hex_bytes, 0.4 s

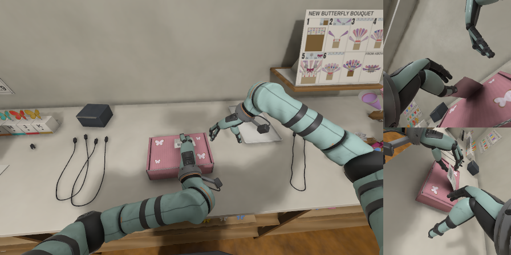R 127 404 350, 12 99 -3, -96 12 23, 81, tips 13 -10 103, 18 89 104, 3 90 106. L -18 400 324, -18 56 81, 15 83 -55, 19, tips 13 -23 105, 18 -54 106, 3 -55 105. Base. Camera 1369, 1 70 71, 100 -1 0

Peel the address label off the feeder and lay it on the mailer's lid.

80080080080080080000F8008008008008008008008008007ED92081A800800800C317FE8017F3800800800800800800800800800
